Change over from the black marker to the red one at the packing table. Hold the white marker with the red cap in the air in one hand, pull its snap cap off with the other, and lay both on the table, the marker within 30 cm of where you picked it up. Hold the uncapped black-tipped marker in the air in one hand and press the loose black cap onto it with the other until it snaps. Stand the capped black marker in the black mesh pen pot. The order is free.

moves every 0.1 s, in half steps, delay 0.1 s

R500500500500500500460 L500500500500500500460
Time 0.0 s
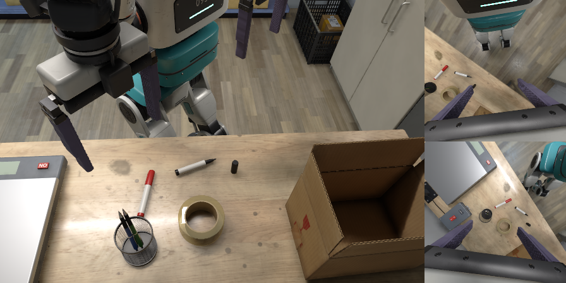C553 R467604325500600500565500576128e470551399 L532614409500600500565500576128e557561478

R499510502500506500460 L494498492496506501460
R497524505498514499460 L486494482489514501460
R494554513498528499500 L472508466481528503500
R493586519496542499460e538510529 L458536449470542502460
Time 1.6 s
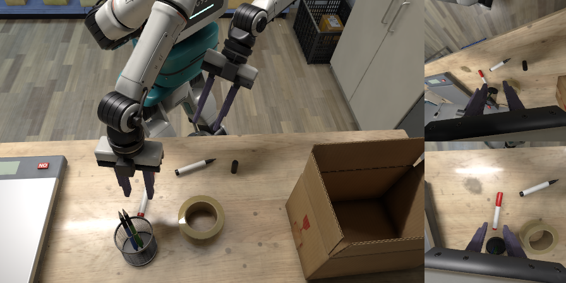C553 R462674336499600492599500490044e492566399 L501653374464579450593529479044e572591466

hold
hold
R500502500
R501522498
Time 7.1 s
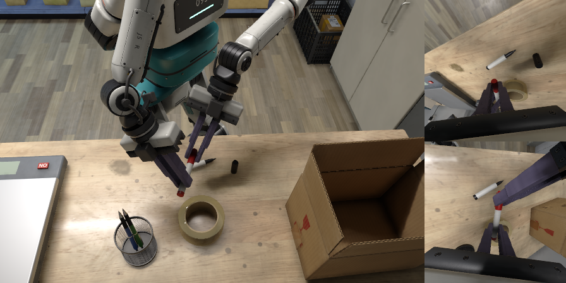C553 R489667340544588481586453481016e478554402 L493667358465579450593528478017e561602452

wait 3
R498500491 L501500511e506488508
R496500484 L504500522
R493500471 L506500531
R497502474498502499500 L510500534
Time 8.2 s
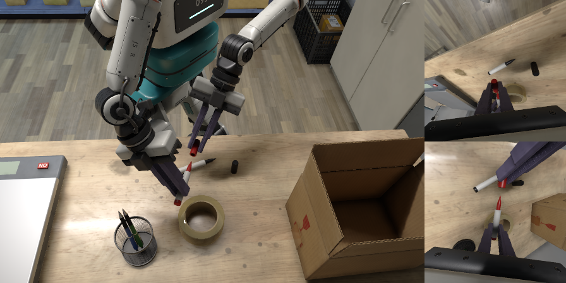C553 R488668334544588480586453481016e477555397 L495667367465579449593528478017e566598457

R498500491 L503500511
hold
hold
hold
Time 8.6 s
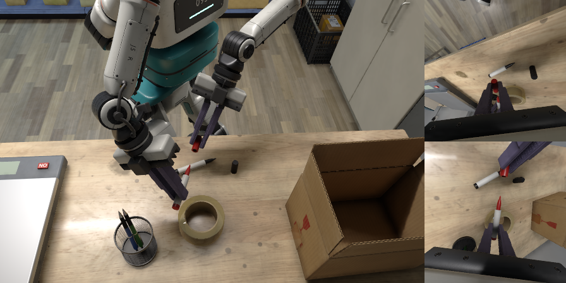C553 R487667332544588480586453481016e477556395 L496667370464579450593528478017e567597459

R481498503502498507500 L522502496499498496500
R455496507504494518500 L550502491498494491500
R429498510503492526500e510504509 L580506486498490485500
R411504514506490533500e515508504 L602512482499486481500
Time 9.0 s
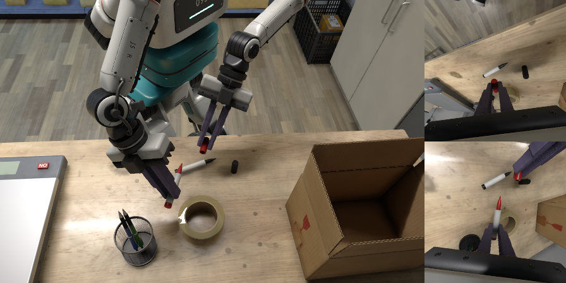C553 R481667333537591483590460483016e478556396 L503667368470580448595524481017e568596460

R403512513507490535500e521516497 L609520479497486479500
R406522512507490535500e523522490 L607526481497486481500
R414534510506492533500e522526481 L593534484498488483500
R429542510505492528500 L578540486498490483500
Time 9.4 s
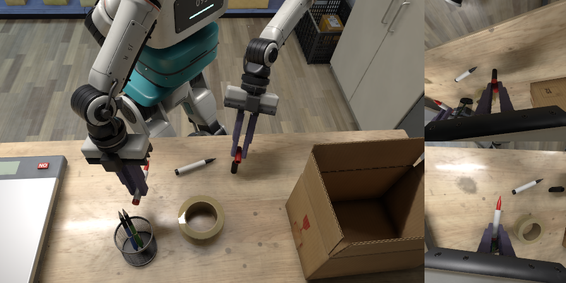C553 R460670336514598490598485488016e482559395 L526672364487582444599509490017e571595463

R446550508503494519500 L556544490499492487500
R464554505503496513500 L539544494498494491500
R479550503502498509500 L524538496
R489542501 L511532497499498498500
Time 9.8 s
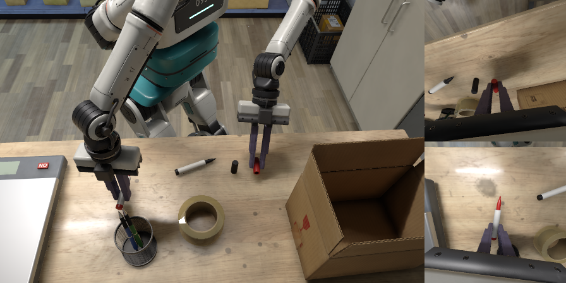C553 R450681338501600493600499492016e484565389 L537682362497582443600501495017e571598462

R496530501499500502500 L504524499
R498520499499500502521e493504488 L500516500500500500519
R500512500e494498492 L502508501e497498497
Re497498497
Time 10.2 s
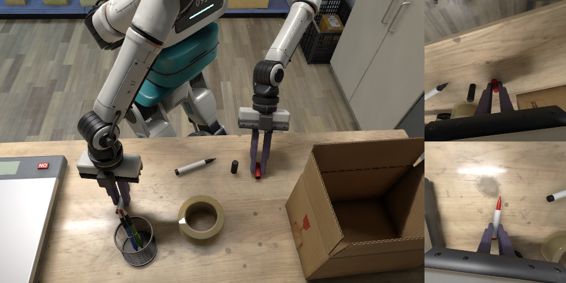C553 R449688338499600493600500492016e484568384 L539687362497582443600500496017e571601461

hold
hold
hold
hold
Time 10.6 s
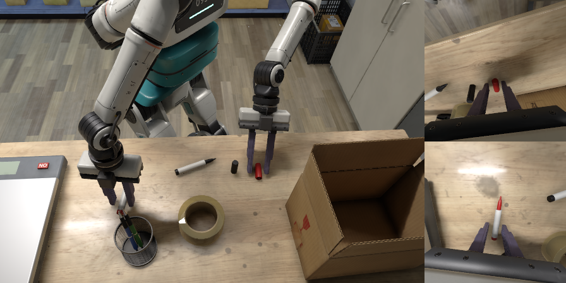C553 R449688338499600493600500492037e483568384 L539687362497582443600500496036e571600461

hold
R503482503499496498508 L498480506500500500508
R507464504497488495500 L496458514
R516452510494472492500 L491444518500498500500
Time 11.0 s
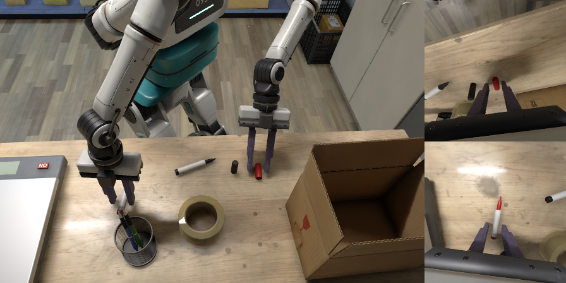C553 R449685338500600492600499495037e483566385 L538684362497582443600500496036e571599462

R525450515491456487500 L485442517
R531456517490446485500 L484450514501498498500
R534466519490442483500 L482460512500496500500
R536474520490440483500e452466516 L481472507
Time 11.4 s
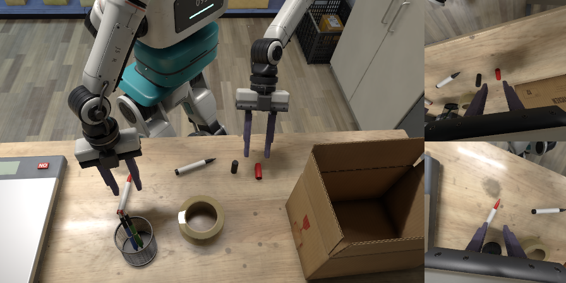C553 R455675341514598487595491529045e475556393 L535672366499582443600500498044e572591465

R536478520488440482500e479486509 L482478506500498500500
R536482520488440482500e493496502 L482484504498498499500
R536484522488440482500e493500496 L481486503498496499500
R533488523488440482500e486498490 L481490503
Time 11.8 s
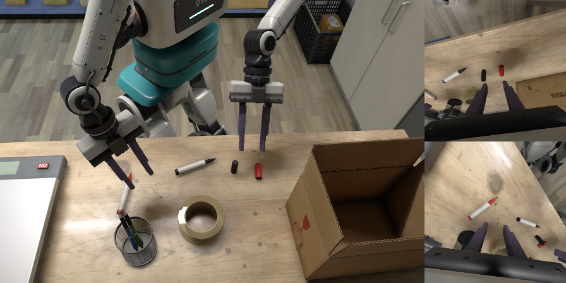C553 R463670346532594489571484569045e469551395 L532667367500581442600500500044e570587466

R533490523488440482500e486500484 L481492501500498500500
R535492524488440482500e487502480 L482496499500496500500
R535496526488440482500 L482498499
R535498526488440482500e482506474 L482500497498498499500
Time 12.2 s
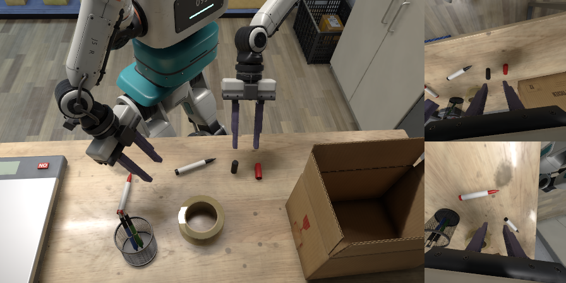C553 R470668351547588499530485594045e466551392 L527666368502581442600500503044e567585464

R535498526488440482500e497512474 L482502497498498499500
R532504527488442482500e493512473 L482508497500496500500
R528508526490446485500e483510473 L485510496
R525510521491454487500 L485514494500498500500
